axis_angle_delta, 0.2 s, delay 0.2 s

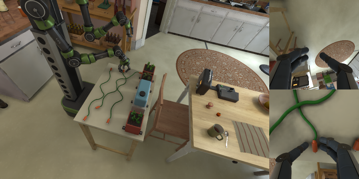R 504 52 17, -4 3 -100, -97 -26 3, 28, tips 0 -23 145, 12 23 147, -12 22 146. L 461 410 203, 35 18 -92, 12 96 23, 29, tips 0 23 145, 12 -23 146, -12 -23 146. Base. Camera 742 -834 877, -7 63 -77, 96 25 12

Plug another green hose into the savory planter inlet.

right position: -0.1 0.0 -0.2; rotation: -0.58 0.78 0.24 0.1; gripper: 0.3; thumb: 0.0 1.8 -0.6; index: 0.0 -1.4 -0.5; middle: 0.0 -1.3 -0.4
left position: 0.0 0.0 0.0; gripper: 2.9; thumb: 0.0 0.0 0.0; index: 0.0 0.0 0.0; middle: 0.0 0.0 0.0
